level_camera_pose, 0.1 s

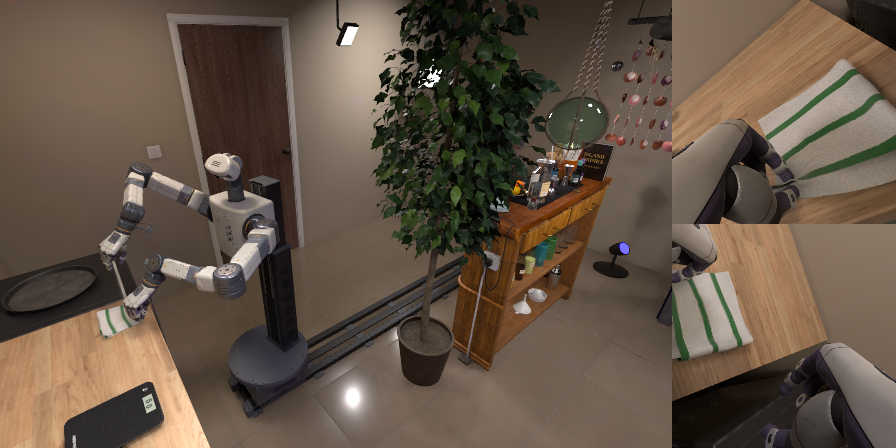R -901 747 1190, -29 95 10, -32 0 -95, 20, tips 15 22 124, 15 72 126, 6 43 74, -10 41 65, -21 39 59. L -758 876 1023, -6 100 -6, 72 8 69, 0, tips 15 -38 123, 17 -55 124, 7 -44 66, -10 -41 59, -21 -40 53. Base. Camera 1801, -1 44 90, 100 2 0
R275687548471595510468500405020t500500500i500500500m500500500r500500500l500500500 L311719506494600494572508569000t500500500i500500500m500500500r500500500l500500500 B500500500

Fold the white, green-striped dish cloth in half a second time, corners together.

R275687547471595510468500405021t499500500l501500499 L311720506494600495572508569005t500506502i499493502m500500505r500501504l501502504
